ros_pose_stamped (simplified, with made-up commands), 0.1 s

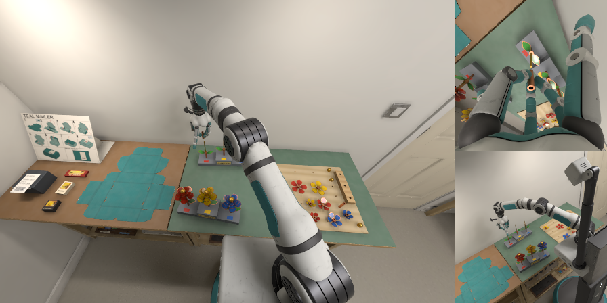R 683 372 241, 0 0 -100, 6 -100 0, 8, tips 0 -12 146, 98 -32 141, 7 9 147, -7 9 147, -98 -31 141. Base. Camera 21 194 894, 64 4 -76, 6 -100 0
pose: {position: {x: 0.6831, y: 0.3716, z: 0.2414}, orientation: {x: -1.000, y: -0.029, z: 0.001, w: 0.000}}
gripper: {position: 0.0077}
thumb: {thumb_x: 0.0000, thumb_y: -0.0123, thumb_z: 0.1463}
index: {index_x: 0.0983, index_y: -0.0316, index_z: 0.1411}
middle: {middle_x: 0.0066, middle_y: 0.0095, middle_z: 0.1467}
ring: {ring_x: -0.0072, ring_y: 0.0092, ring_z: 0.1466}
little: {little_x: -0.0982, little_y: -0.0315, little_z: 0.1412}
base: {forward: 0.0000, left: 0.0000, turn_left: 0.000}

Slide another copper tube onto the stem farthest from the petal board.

pose: {position: {x: 0.6826, y: 0.3708, z: 0.2371}, orientation: {x: -1.000, y: -0.029, z: 0.001, w: 0.000}}
gripper: {position: 0.0000}
thumb: {thumb_x: 0.0000, thumb_y: -0.0071, thumb_z: 0.1436}
index: {index_x: 0.1030, index_y: -0.0332, index_z: 0.1376}
middle: {middle_x: 0.0030, middle_y: 0.0046, middle_z: 0.1438}
ring: {ring_x: -0.0041, ring_y: 0.0061, ring_z: 0.1445}
little: {little_x: -0.1028, little_y: -0.0331, little_z: 0.1384}
